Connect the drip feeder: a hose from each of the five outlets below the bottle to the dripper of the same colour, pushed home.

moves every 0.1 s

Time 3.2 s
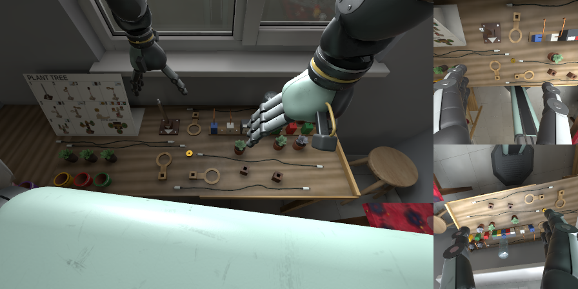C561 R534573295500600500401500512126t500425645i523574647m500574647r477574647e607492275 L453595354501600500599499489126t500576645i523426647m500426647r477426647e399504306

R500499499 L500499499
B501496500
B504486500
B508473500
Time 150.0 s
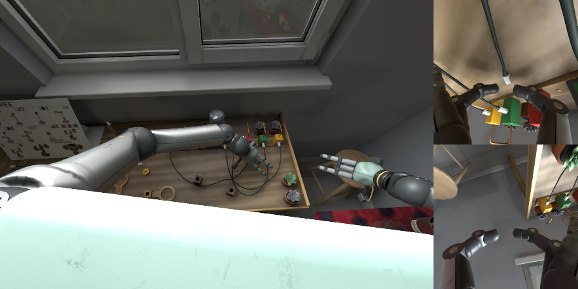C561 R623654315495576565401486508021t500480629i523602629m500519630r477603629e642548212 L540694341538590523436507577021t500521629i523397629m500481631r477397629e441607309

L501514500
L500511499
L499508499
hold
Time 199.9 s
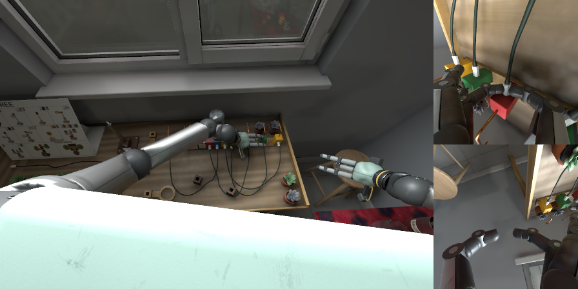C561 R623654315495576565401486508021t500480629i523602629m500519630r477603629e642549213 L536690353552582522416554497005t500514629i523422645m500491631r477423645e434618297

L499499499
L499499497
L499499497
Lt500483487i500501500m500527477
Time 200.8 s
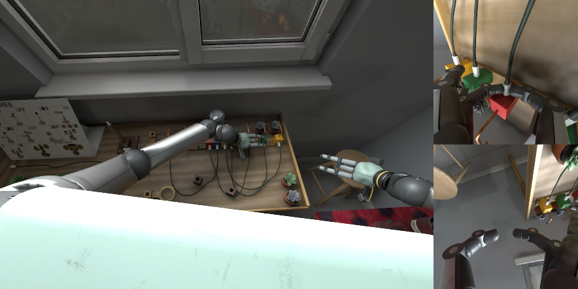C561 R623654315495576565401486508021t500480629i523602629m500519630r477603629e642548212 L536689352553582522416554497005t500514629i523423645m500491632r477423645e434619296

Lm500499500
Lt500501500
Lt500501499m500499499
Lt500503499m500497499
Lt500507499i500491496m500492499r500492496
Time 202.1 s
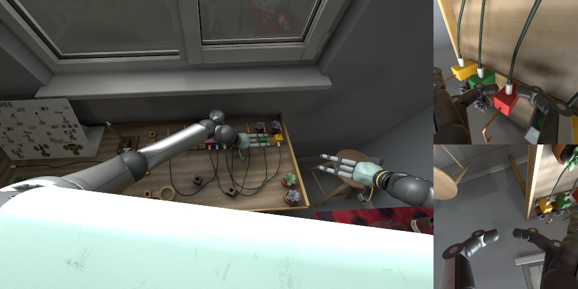C561 R623654315495576565401486508021t500480629i523602629m500519630r477603629e641548212 L536687350553582522416554497026t500525629i523398629m500481631r477398630e430619294

L479472471500502501500t500497500
L467482470501504502500t500495501i500499499
L457496473502506504500t500498501m500497500
L452502475502507505500t500501500m500496499
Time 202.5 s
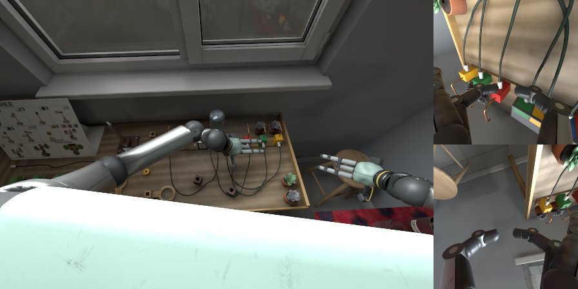C561 R623654315495576565401486508021t500480629i523602629m500519630r477603629e642548212 L522678337551584520414551503024t500523629i523397629m500481631r477398630e416619291

L450502476502507505500m500496500
L449502478502506504500
L448502481502506504500m500499500
L448502484502507505500
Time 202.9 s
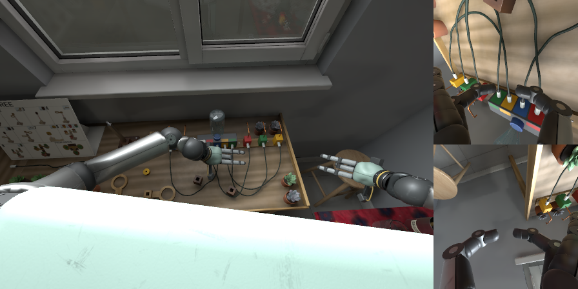C561 R623654315495576565401486508021t500480629i523602629m500519630r477603629e642548212 L503679328547586519412546511030t500525629i523397629m500477631r477398630e397614283

L447502487502507505500
L446502491503507504500
L445502493503507504500
L445501496503507504500
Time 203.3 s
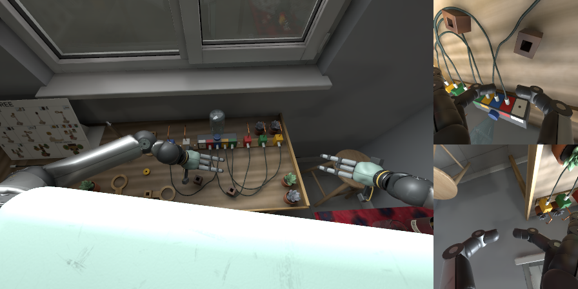C561 R623654315495576565401486508021t500480629i523602629m500519630r477603629e642549212 L477680323543589517411538524030t500525629i523397629m500477631r477398630e380603276

L445501497503507505500
L445501497504507505500
L445501497504507504500
L445501497504507503500
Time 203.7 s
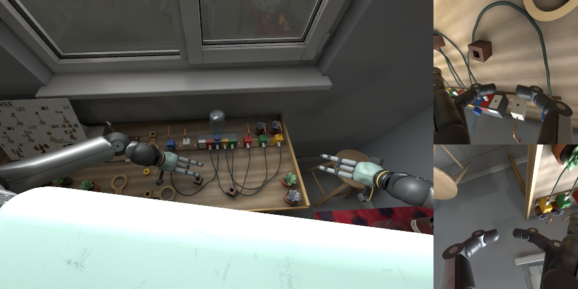C561 R623654315495576565401486508021t500480629i523602629m500519630r477603629e642549212 L454680322538591518411531535030t500525629i523397629m500477631r477398630e367589270

L445501497504507503500
L445502499504507504500
L445502501505507504500
L446503504505507503500
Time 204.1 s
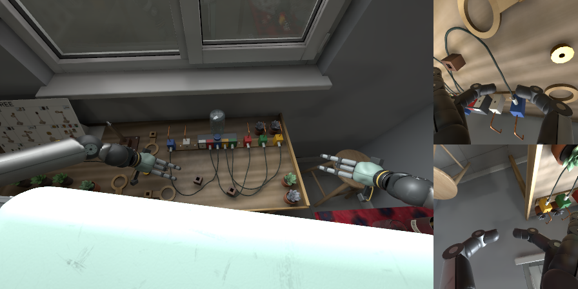C561 R623654315495576565401486508021t500480629i523602629m500519630r477603629e642549213 L430681322535591520414523546030t500525629i523397629m500477631r477398630e359574264

L447503507504507503500
L447504511504507503500
L448504515505507503500
L449505517505507503500
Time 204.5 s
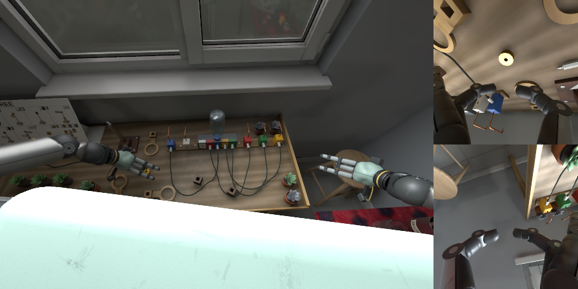C561 R623654315495576565401486508021t500480629i523602629m500519630r477603629e642549213 L410682326534592521419517555030t500525629i523397629m500477631r477398630e356565262

L449505519505507503500
L451506519504506502500
L455509518504506502500
L470516512503504502500
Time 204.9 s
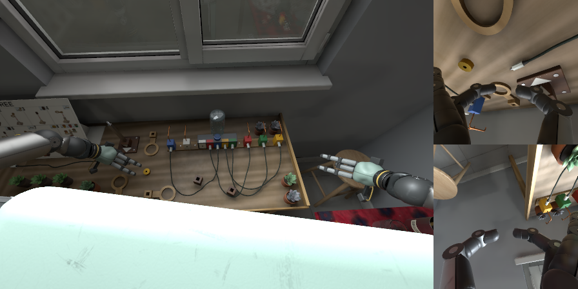C561 R623654315495576565401486508021t500480629i523602629m500519630r477603629e642549213 L388685334533591524424511564030t500525629i523397629m500477631r477398630e357567263

L486520505
L496513501
L500504499
L501500498
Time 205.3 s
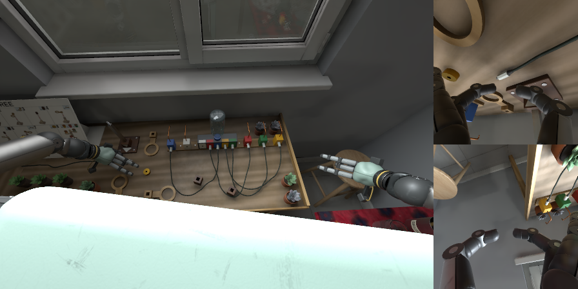C561 R624654315495576565401486508021t500480629i523602629m500519630r477603629e643549212 L382691336532591525426508567030t500525629i523397629m500477631r477398630e359572264

hold
hold
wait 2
L501499500
hold
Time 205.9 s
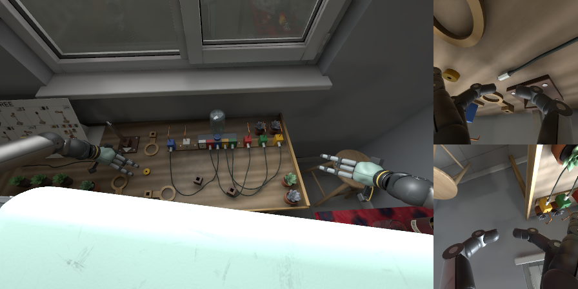C561 R624654315495576565401486508021t500480629i523602629m500519630r477603629e643549212 L382691336532591525426508566030t500525629i523397629m500477631r477398630e359572264

hold
hold
L502505499501506500500
L503511498502512500500
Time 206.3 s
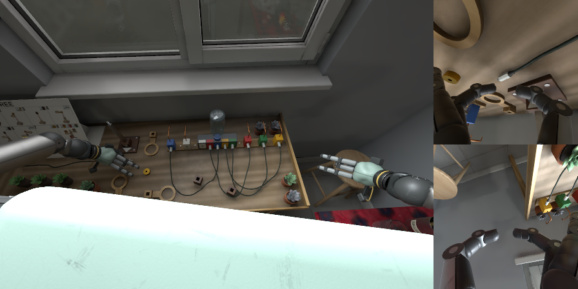C561 R623654315495576565401486508021t500480629i523602629m500519630r477603629e642549213 L382692336533591524428508569030t500525629i523397629m500477631r477398630e359573265

L502514498501510500500
L501513500500506500500
L501511499
L500508499
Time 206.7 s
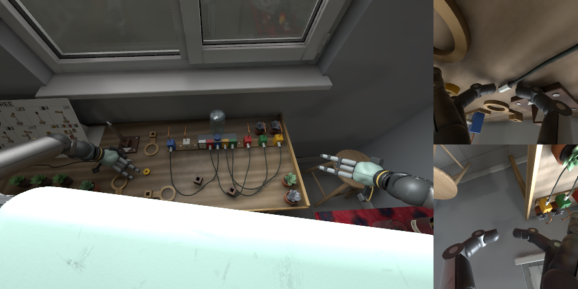C561 R623654315495576565401486508021t500480629i523602629m500519630r477603629e643549212 L383698336536591521436508576030t500525628i523397629m500477631r477398630e362579267

L500504499
Lt500501501
hold
L500502499500500499500t500501502
hold
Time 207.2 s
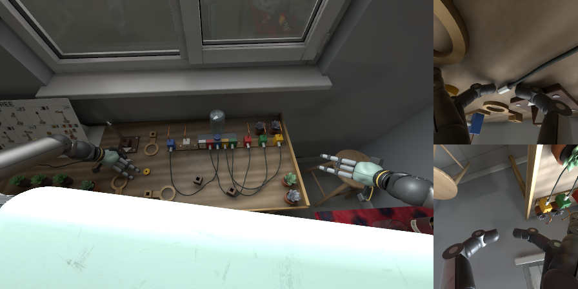C561 R623654315495576565401486508021t500480629i523602629m500519630r477603629e642549213 L383698336535591522436507576029t500524628i523397629m500477631r477398630e362579267

Lt500502502
Lt500500502m500502500
Lt500496501m500505500
hold
Lm500505500
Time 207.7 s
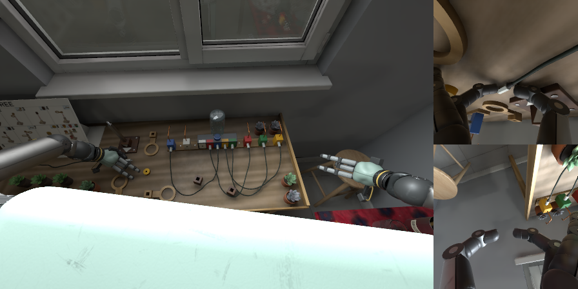C561 R623654315495576565401486508021t500480629i523602629m500519630r477603629e642549213 L383698336535591522436507576022t500521628i523397629m500481631r477398630e362579267

Lt500497501m500505500
Lm500505500
Lt500498501m500505500
Lt500497501m500505500
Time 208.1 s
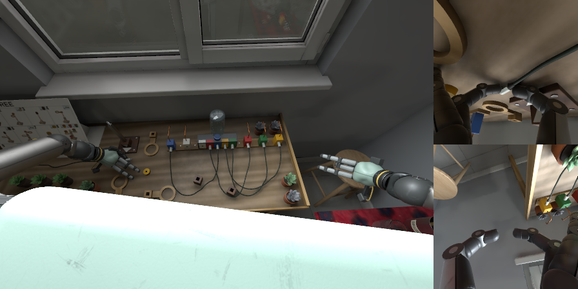C561 R623654315495576565401486508021t500480629i523602629m500519630r477603629e642549213 L383698336536591522436507576016t500519628i523397629m500486631r477398630e362579267

Lt500497501m500505500
L502504497t500498499i500501501m500505497
Lt500491495i500505504m500516490r500504503
L502504497t500485491i500506505m500524481r500506505
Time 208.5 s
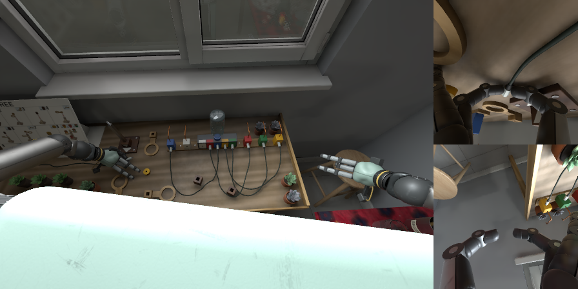C561 R623654315495576565401486508021t500480629i523602629m500519630r477603629e642549213 L383699336536591522436507576007t500516627i523399630m500491629r477400631e362580267

L501504497t500483490i500506505m500525480r500506505
L501504497t500482490i500506505m500526480r500506505
Lr500506505
L501505497i500506505m500527479r500507505
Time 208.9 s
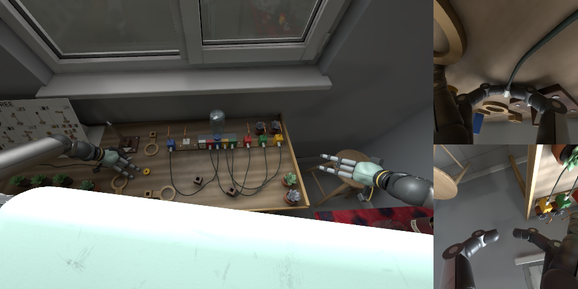C561 R623654315495576565401486508021t500480629i523602629m500519630r477603629e642549213 L383699337536591521436507576007t500515627i523400632m500491630r477406637e362580267

Li500506505r500507504
hold
Lr500505503
Lr500507504
hold
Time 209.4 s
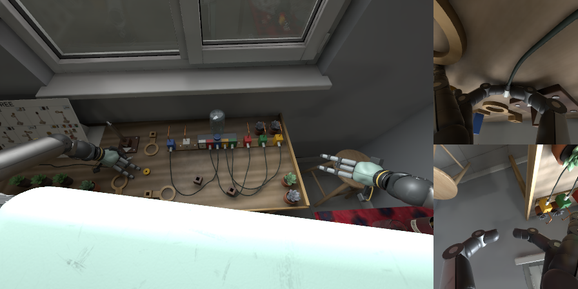C561 R623654315495576565401486508021t500480629i523602629m500519630r477603629e642549213 L383699337536591521436508576006t500515626i523401632m500491630r477414642e362580268

L499500500t500487493i500504504m500522484r500504502
Lt500496498i500501501m500508496r500498499
Lt500501500i500499499m500501500r500495497
L500500499m500499500
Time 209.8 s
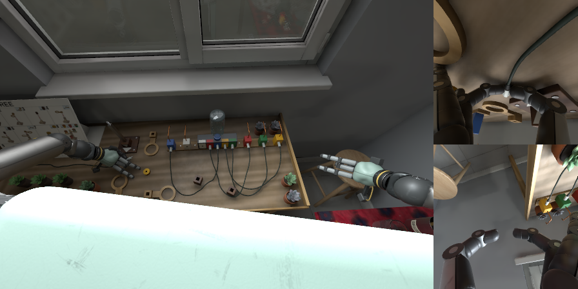C561 R623654315495576565401486508021t500480629i523602629m500519630r477603629e642549213 L383699337536591521436508576007t500515627i523401632m500491630r477416643e362580268

Lt500502500i500499499
Lm500499500
Lt500504500m500497500
Lt500508501i500496496m500491500r500495497
